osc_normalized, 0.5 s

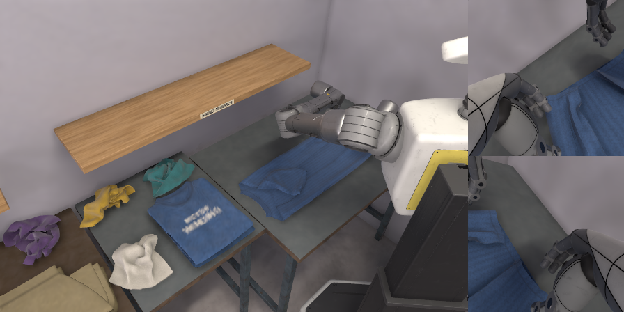R 664 -26 77, -3 2 -100, 94 -33 -3, 54, tips 13 16 134, 25 85 135, 7 86 135, -12 86 131. L 750 160 81, -3 2 -100, -73 68 4, 54, tips 13 -16 134, 25 -86 135, 7 -86 135, -11 -86 131. Base. Camera -689 521 1139, 74 5 -67, 7 -100 0

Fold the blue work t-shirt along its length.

[-0.009, -0.029, -0.139, 0.023, 0.052, -0.393, -0.04, 0.000, 0.000, 0.000, 0.000, 0.000, 0.000, 0.000, 0.000, 0.000, 0.000, 0.000, 0.000, 0.226, -0.312, -0.165, 0.043, 0.042, -0.207, -0.04, 0.000, 0.000, 0.000, 0.000, 0.000, 0.000, 0.000, 0.000, 0.000, 0.000, 0.000, 0.000, 0.000, 0.000, 0.000]
